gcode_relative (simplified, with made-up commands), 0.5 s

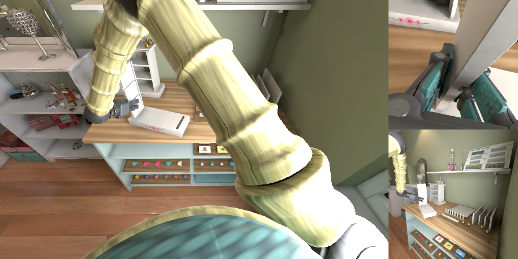R 852 -20 117, 67 -59 -46, -68 -73 -5, 12. Base. Camera 122 -33 616, 63 -29 -73, -42 -91 0

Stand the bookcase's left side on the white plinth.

G91 G1 X6.8 Y-0.3 Z-15.8 A0.2 B3.0 C-0.1 S0.0
